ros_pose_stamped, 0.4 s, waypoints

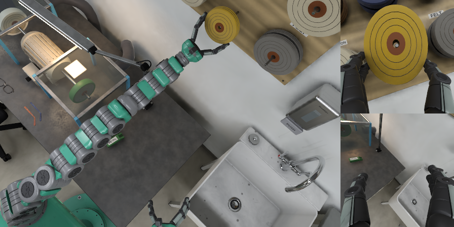R 458 -263 467, 78 38 -50, 60 -68 42, 126, tips 0 -75 146, 12 74 147, -12 74 147. L 1025 21 714, 88 -21 43, -5 -93 -35, 116, tips 0 64 148, 12 -74 146, -12 -65 149. Camera 367 -174 1465, 35 13 -93, 64 -76 13
right_pose: {position: {x: 0.4581, y: -0.2629, z: 0.4665}, orientation: {x: 0.767, y: 0.401, z: 0.501, w: 0.014}}
right_gripper: {position: 0.1261}
right_thumb: {thumb_x: 0.0000, thumb_y: -0.0749, thumb_z: 0.1456}
right_index: {index_x: 0.0115, index_y: 0.0736, index_z: 0.1467}
right_middle: {middle_x: -0.0115, middle_y: 0.0736, middle_z: 0.1467}
left_pose: {position: {x: 1.0248, y: 0.0206, z: 0.7143}, orientation: {x: -0.505, y: 0.167, z: -0.844, w: 0.071}}
left_gripper: {position: 0.1159}
left_thumb: {thumb_x: 0.0000, thumb_y: 0.0637, thumb_z: 0.1479}
left_index: {index_x: 0.0115, index_y: -0.0740, index_z: 0.1458}
left_middle: {middle_x: -0.0115, middle_y: -0.0645, middle_z: 0.1486}

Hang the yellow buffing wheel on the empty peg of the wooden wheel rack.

right_pose: {position: {x: 0.4580, y: -0.2633, z: 0.4662}, orientation: {x: 0.767, y: 0.400, z: 0.501, w: 0.014}}
left_pose: {position: {x: 1.0417, y: 0.0190, z: 0.7103}, orientation: {x: -0.504, y: 0.167, z: -0.844, w: 0.071}}
left_gripper: {position: 0.1019}
left_thumb: {thumb_x: 0.0000, thumb_y: 0.0419, thumb_z: 0.1501}
left_index: {index_x: 0.0115, index_y: -0.0632, index_z: 0.1495}
left_middle: {middle_x: -0.0115, middle_y: -0.0439, middle_z: 0.1516}
